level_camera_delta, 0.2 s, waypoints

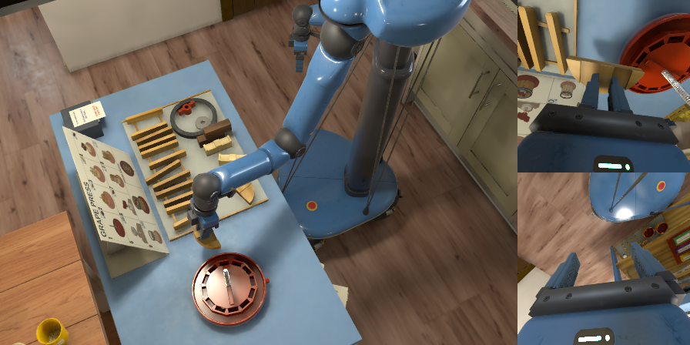R 132 1546 1423, 0 100 0, -7 0 -100, 94. L -191 1436 649, -14 98 -12, 47 -4 -88, 21. Base. Camera 2355, -2 86 51, 100 2 0

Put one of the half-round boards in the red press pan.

R499500500 L500510390506523487479 B501500500
